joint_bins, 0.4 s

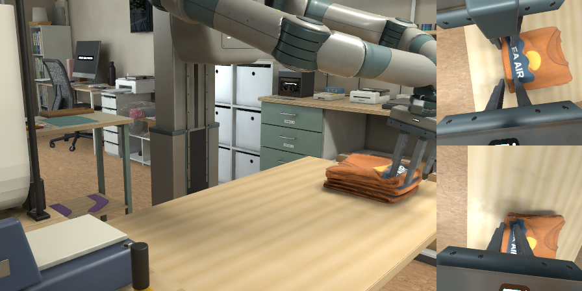R joints 71 6 -90 64 -97 85 -28, 625 23 72, -19 1 -98, -98 6 19, 28. L joints 74 28 -96 74 98 -71 -49, 638 132 74, -20 -24 -95, -98 6 19, 26. Torso joints 842. Base. Camera 945 -1052 388, -64 74 -23, 76 65 0

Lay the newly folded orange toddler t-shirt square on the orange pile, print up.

130 131 124 140 113 119 139 55 129 134 128 142 111 144 137 53 128 128 128 128
